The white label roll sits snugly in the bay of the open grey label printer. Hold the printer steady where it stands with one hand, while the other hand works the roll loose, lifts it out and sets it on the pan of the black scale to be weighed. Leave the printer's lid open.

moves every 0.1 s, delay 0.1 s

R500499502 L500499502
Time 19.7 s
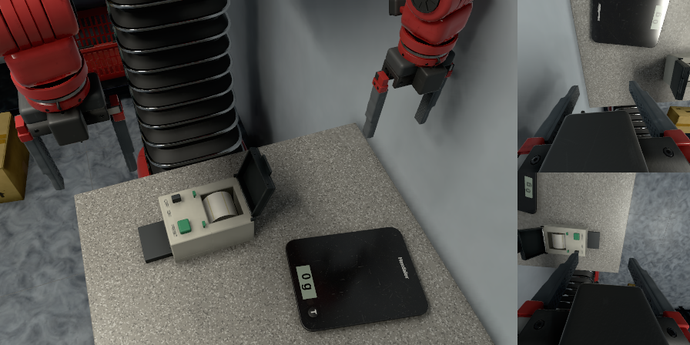C554 R450624338500600500405500468080e427562382 L555638372500600501405500468080e525569412

R500501501499498499500 L497500500499498499500
R500502500499495498500 L491502498499494499497
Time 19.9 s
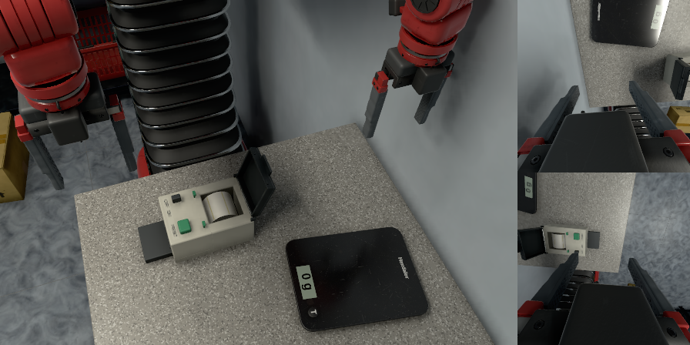C554 R450624338500600500406500467080e426563382 L555638372500600500406500467080e524569412

R500505498498490496500 L483506495499490498500
R500507496497486494500 L476509493499485497497
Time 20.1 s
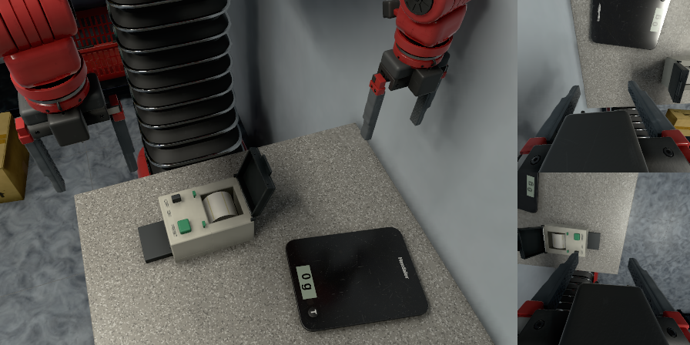C554 R450625338502600499408502462080e425564382 L552639371501600500408501461077e521571411

R500509496496483492500e485516499 L470512492498482496500
R500510496496481491500 L468513492498481496500
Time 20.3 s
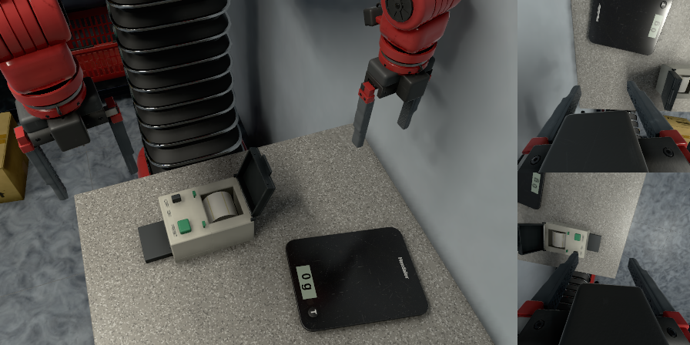C554 R450627337507600497412505452080e422568382 L547641370504600499413502451074e516574411

R501513498496480491500 L468511492498481496500
R502515499496481492500 L469510492498480496496
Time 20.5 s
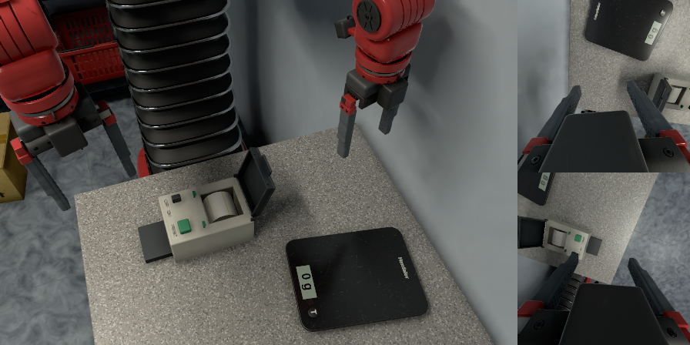C554 R450630336514599496420509440080e419571382 L541644368506600498420504440074e510576411

R502517500496481492500 L469509492498480496500
R501518501496481491500 L469507493498480496497
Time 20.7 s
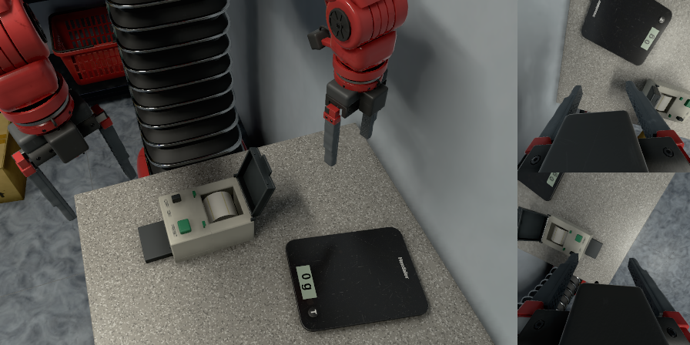C554 R450633336519598496428511431080e417576382 L535646366509600498429505430070e504579411

R501520502495481491500 L468505494498480496500
R501521503495481491500e479506504 L468503495498480496500e471504497
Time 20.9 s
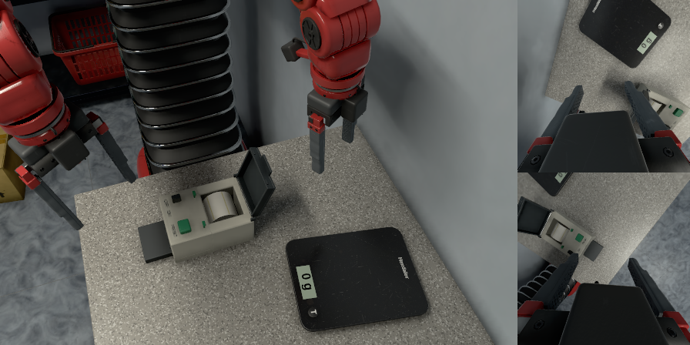C554 R451637335525597496439512422080e414581383 L529647365512599498439506421067e498580411

R501523505496481491500 L468501496498480496500
R499524506496482492500 L468499497498480496500
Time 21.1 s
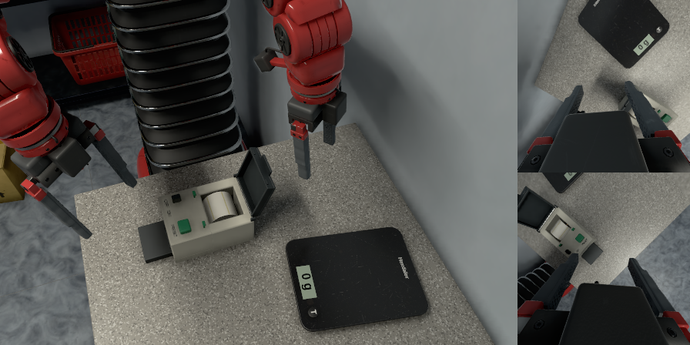C554 R451642336531595497450513415080e410581384 L523647364515599499450507414067e493581411

R500526507495481491500 L468498497498480496500e473492496
R499529508496481492500 L469498497498480496500e473490495
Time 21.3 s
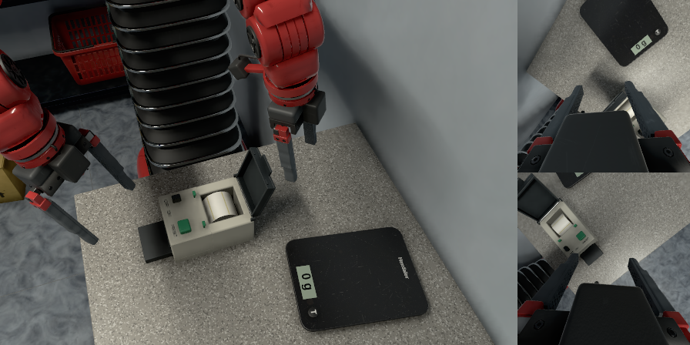C554 R451647337536593498462513409080e407586384 L517647363518598500462507408067e487581410

R498531509496481492500 L468497497498481496500
R498532511496481492500 L468498498498481496500
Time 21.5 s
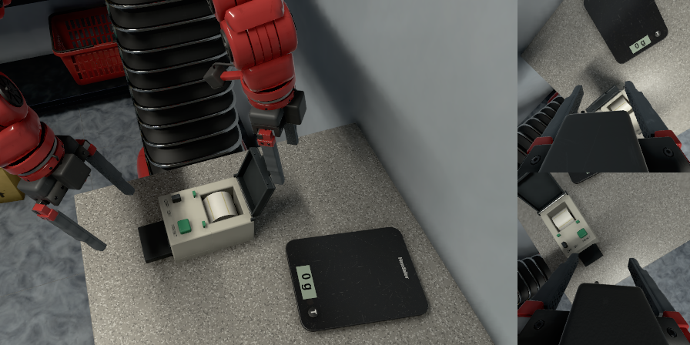C554 R450653338541591501474513404080e405592385 L510647362521598501474506404067e482579410

R497535512496481492500 L468503500498480496500
R496537513496481492500e490527499 L467506500498480496500e479496492
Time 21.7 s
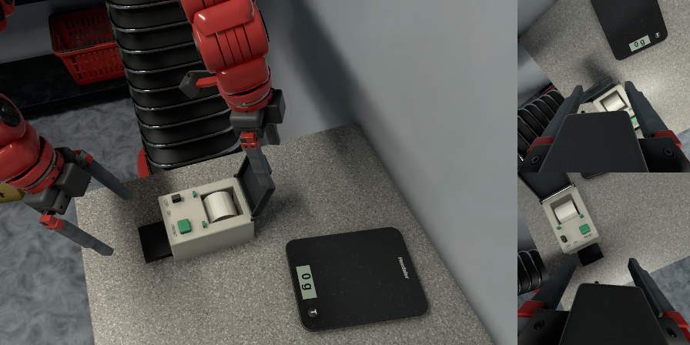C554 R450659340546589504487511401080e403598385 L504647362523597502487506401067e478581409

R495539514496481492500e488521497 L467512499498480496500e479498491
R494539514496481492500e490523495 L466519499498480496500e482500489
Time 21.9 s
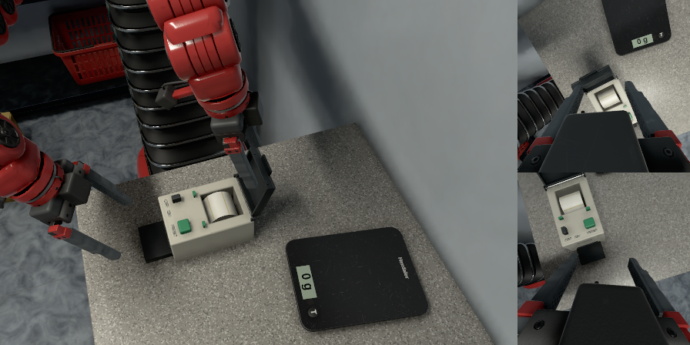C554 R449667343550586509501510400080e401602385 L497649361526597504500504400067e473580408

R493541513495482492500e493531496 L467530501498480496500e485515489
R493543515496482492500e497537497 L468537501497481497500e490521489
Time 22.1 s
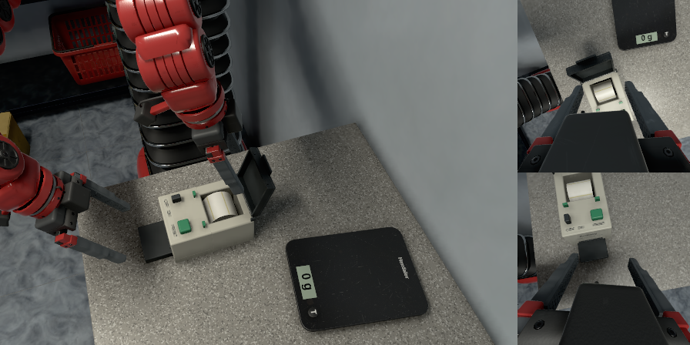C554 R447675345553584512513506401080e399608384 L491654361528596507514503401067e470582406

R493539515496484493500e499534496 L473537501498484498500e495527490
R495529512497488495500 L479529501498488499500
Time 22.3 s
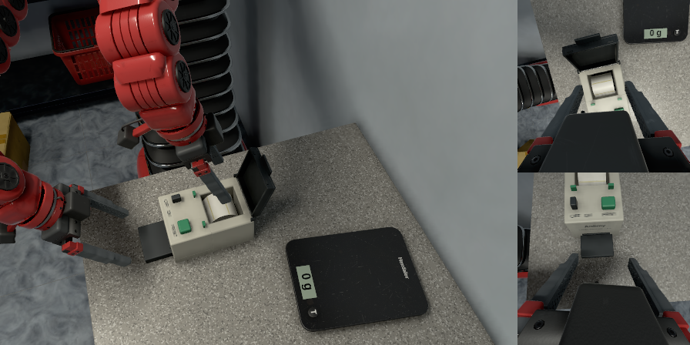C554 R446683347556581517525503403080e399615384 L485662361530595509525501403067e468587404

R496520508497492497500 L486521503498492500500
R498510505498495499500 L492512504499495501500
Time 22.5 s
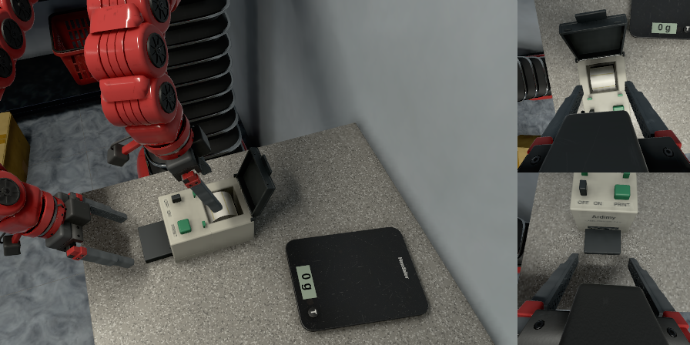C554 R445688349557580519530501405080e399619384 L482667361530595510531500405067e468591403

R499503503 L496504504499498501500
hold
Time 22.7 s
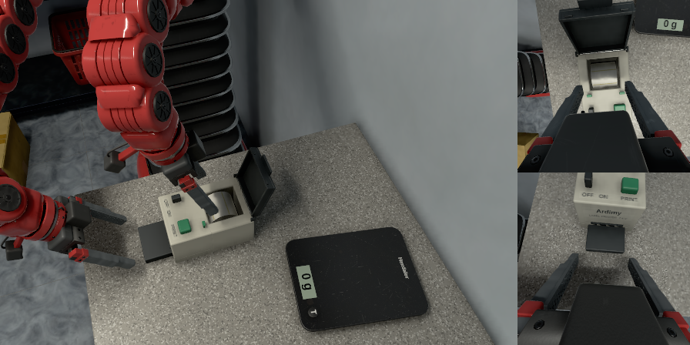C554 R445689349557580519532500405080e399619383 L481668361530595510532500405067e469592402

hold
L502498503
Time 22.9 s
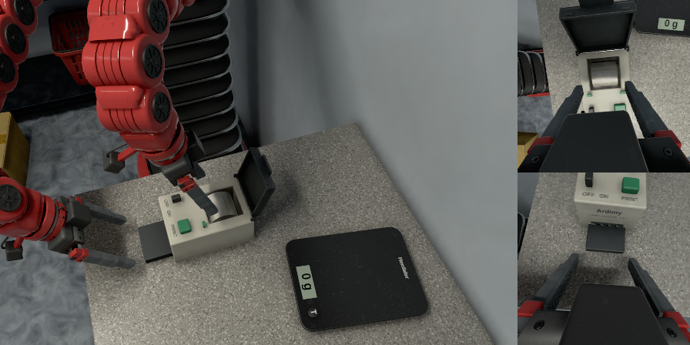C554 R445689349557580519533500405080e399619383 L481668361530595510532500405067e469591402

hold
hold
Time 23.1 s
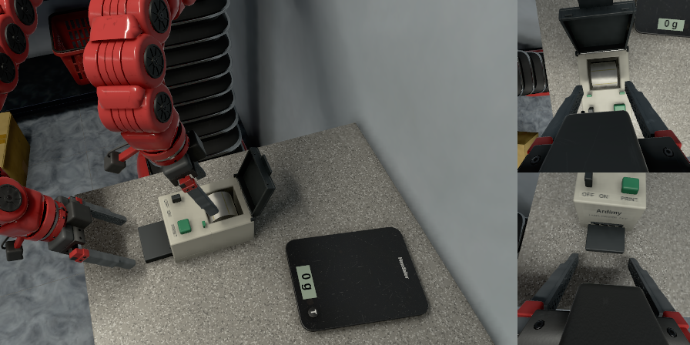C554 R445689349557580519532500405080e399619383 L481668361529595510532500405067e470591402

R501498503
hold
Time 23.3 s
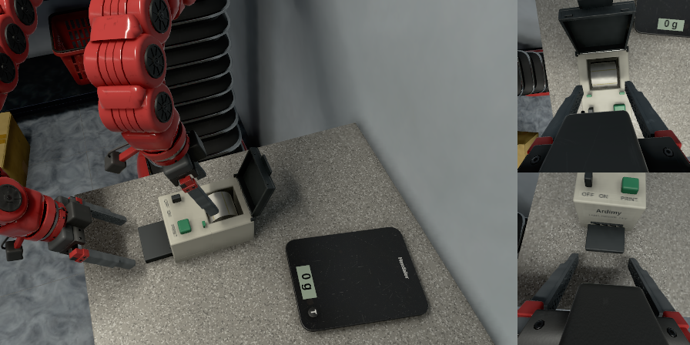C554 R445689349557580519532500405080e399619383 L481668361529595510532500405067e469591402

hold
hold
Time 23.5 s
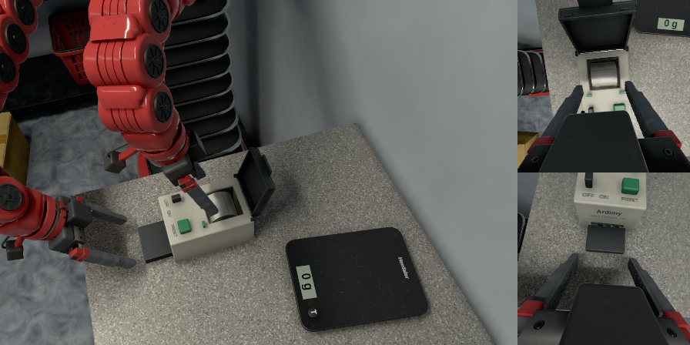C554 R445689349557580519532500405080e399619383 L481668361529595510532500405067e469591402

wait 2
R501498503 L502498504e503510501
R501497503 L503497505
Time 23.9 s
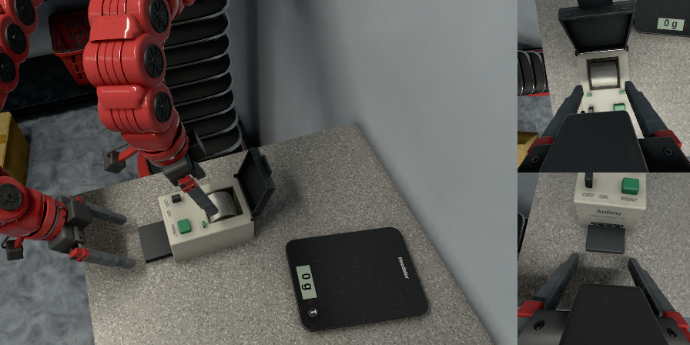C554 R445689349557580519532500405080e399619384 L481668361529595510532500405067e469592403

hold
L502500504
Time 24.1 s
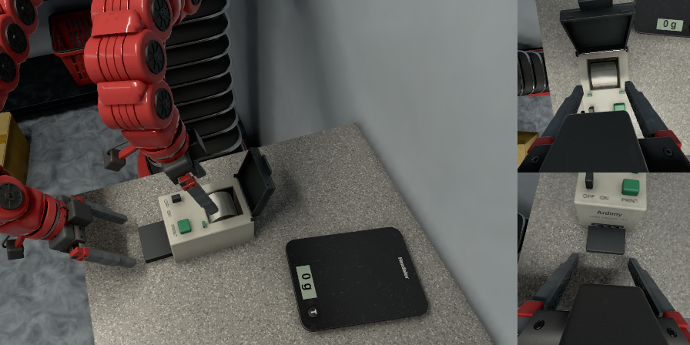C554 R445689349557580519532500405080e399619384 L481667362529595509532499405067e470598404

hold
hold
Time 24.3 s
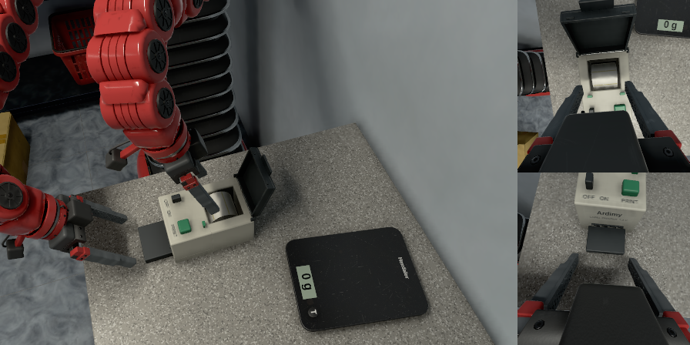C554 R445689349557580519532500405080e399619384 L481668362529595510532500405067e470597404

R507504504 L505504504
R513510506 L511510506e500510501
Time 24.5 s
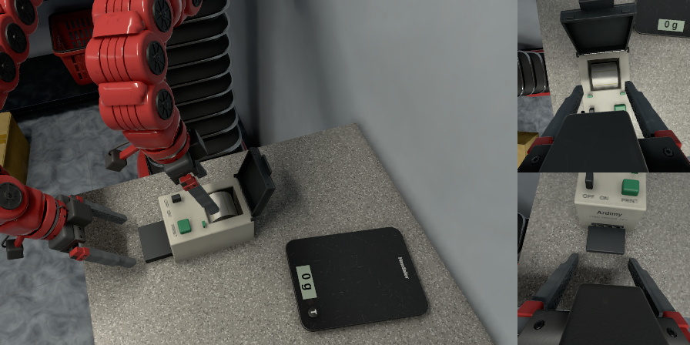C554 R445689349557580519532500405080e399620384 L481668362529595510532500405067e470597404

R518513507 L516517507e501512503
R517511507500500500500 L517519507e500508502
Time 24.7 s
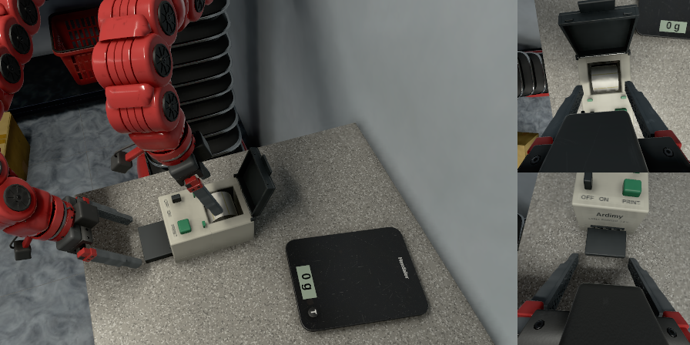C554 R449692350557580519532500405080e402621384 L484671363529595510532500405067e470601405

R515508507 L513516506
R512505506 L507512504500500499500
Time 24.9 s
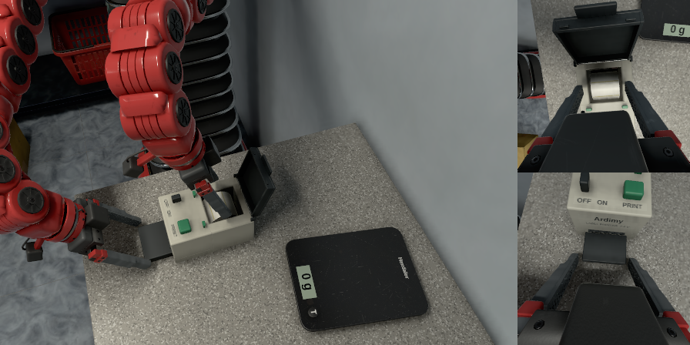C554 R452694351557580520533500405080e404622384 L487675364529595510533500405067e471603406

R508501504 L503510502e499490494
L501508502500500500500e500487494
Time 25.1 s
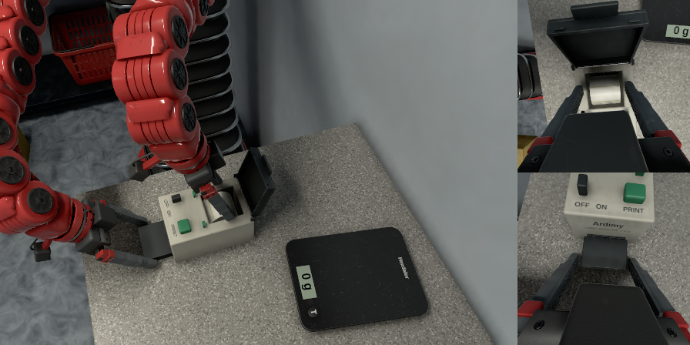C554 R454695352557580520532500405080e404622384 L488677363530595511533500405067e471602405

L500504503e500492496
Le501498499
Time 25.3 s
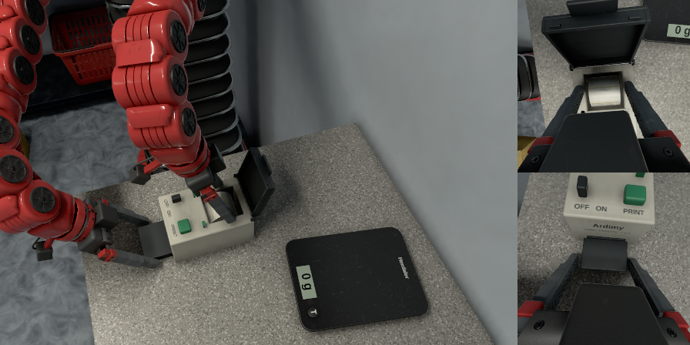C554 R454694352557580519532500405080e404622384 L488678363530595510533500405068e471600404

L500502503
R500499502500500500460
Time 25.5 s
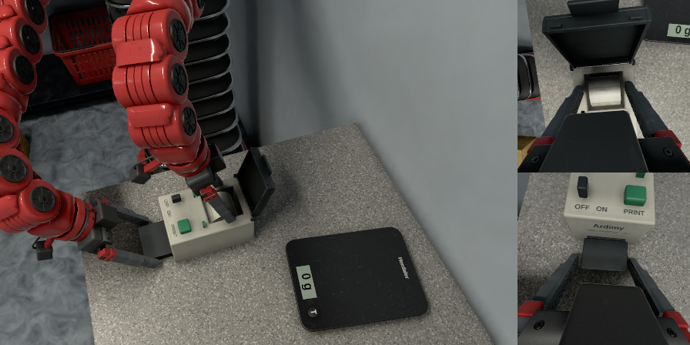C554 R454695352557580519532500405080e405622384 L488678363530595510533500405067e470599405

R500499502500500500460
R500499502500500500460
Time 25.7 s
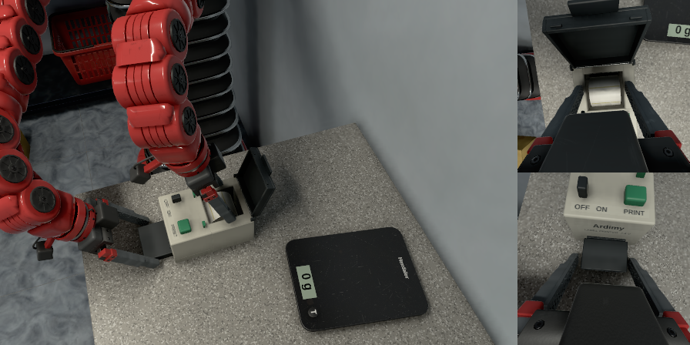C554 R454695352557580519532500405073e404622384 L488678364530595510533500405067e470599405

R501499502500500500460
R501499502500500500490
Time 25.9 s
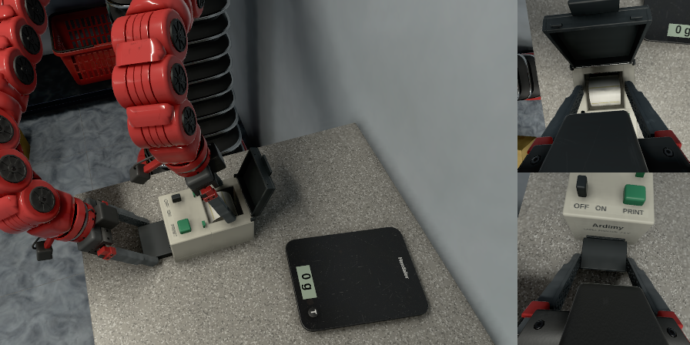C554 R454695352557580519532500405072e404622384 L488678364530595510533500405067e470599405

R501499502500500500490 L500502502500500500460
R501499502500500500490 L500502502500500500460
L500502502500500501460
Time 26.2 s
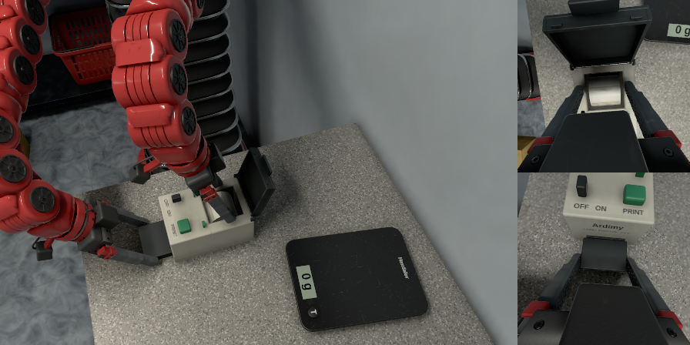C554 R454695352557580519532500405072e404622384 L488678364530595510533500405067e470599404

L501502503500500501460
L502502502500500500490
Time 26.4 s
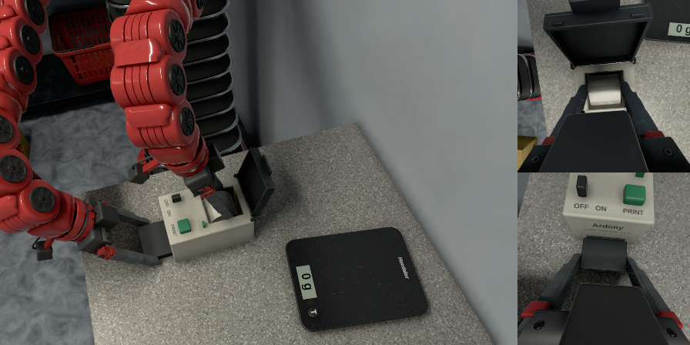C554 R454695352557580519532500405072e405622384 L487678364529595511533500405052e470599404

L502502502500500500490
L502502502500500500490
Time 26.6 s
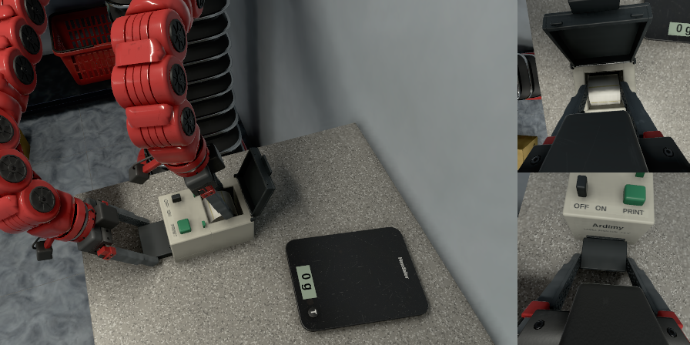C554 R454695352557580519532500405072e405622384 L487678364530595511533501405051e471599404

hold
hold
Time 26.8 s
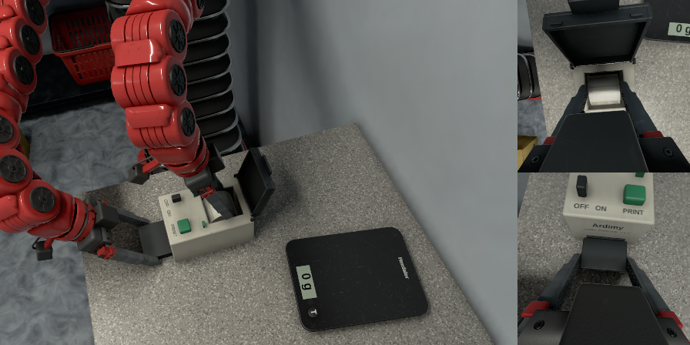C554 R454695352557580519532500405072e405622384 L487678363530595511533500405051e471599404

hold
hold
L502496502e502491497
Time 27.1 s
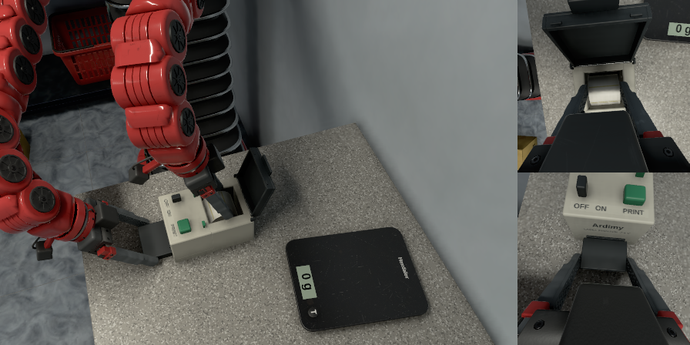C554 R454695352557580519532500405072e405622384 L487678363530595511533500405051e471599404

L502490503e501479497
L502480502e500473496
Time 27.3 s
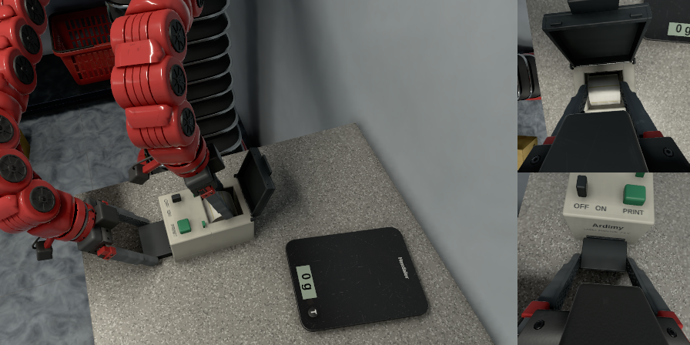C554 R454695352557580519532500405072e404622385 L488677363530595511532500405051e470595403

L501471503e499471498
L502460502e497471501
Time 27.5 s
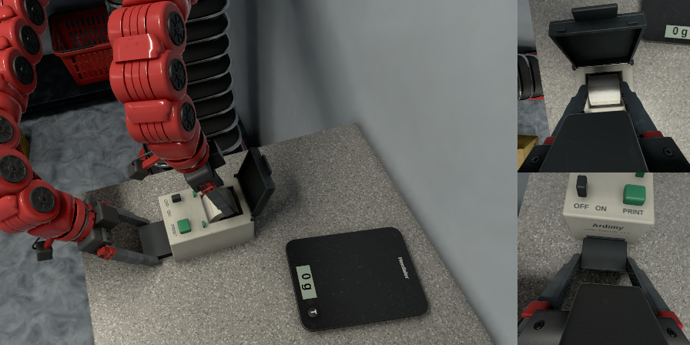C554 R454695352557580519532500405072e404622385 L488673364529595511532501405051e470589403

L502453499499501500500e497472503
L505459493500507498500e498483500
